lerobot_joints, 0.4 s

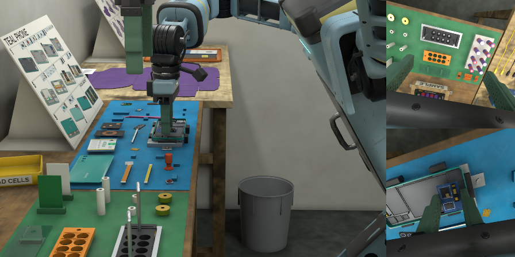R joints 132 41 -109 113 -86 76 -105, 466 -174 40, 0 1 -100, 7 100 1, 31. L joints 14 128 30 92 127 -96 20, 451 421 322, 0 0 -100, 0 100 0, 110. Torso joints 366. Base. Camera 346 1258 477, 4 -95 -29, -100 -4 0
{"right_j1.pos": 131.7, "right_j2.pos": 40.6, "right_j3.pos": -109.1, "right_j4.pos": 113.3, "right_j5.pos": -86.3, "right_j6.pos": 75.7, "right_j7.pos": -105.3, "right_grip.pos": 28, "left_j1.pos": 13.6, "left_j2.pos": 128.3, "left_j3.pos": 30.3, "left_j4.pos": 92.2, "left_j5.pos": 127.2, "left_j6.pos": -96.4, "left_j7.pos": 20.2, "left_grip.pos": 100, "t1.pos": 366.0, "forward.pos": 0.0, "left.pos": 0.0, "turn_left.pos": 0.0}

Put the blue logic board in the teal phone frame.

{"right_j1.pos": 133.6, "right_j2.pos": 54.7, "right_j3.pos": -111.6, "right_j4.pos": 117.4, "right_j5.pos": -87.7, "right_j6.pos": 77.2, "right_j7.pos": -118.5, "right_grip.pos": 26, "left_j1.pos": 13.6, "left_j2.pos": 128.4, "left_j3.pos": 30.3, "left_j4.pos": 92.2, "left_j5.pos": 127.2, "left_j6.pos": -96.4, "left_j7.pos": 20.2, "left_grip.pos": 100, "t1.pos": 366.1, "forward.pos": -0.1, "left.pos": -0.1, "turn_left.pos": 0.0}
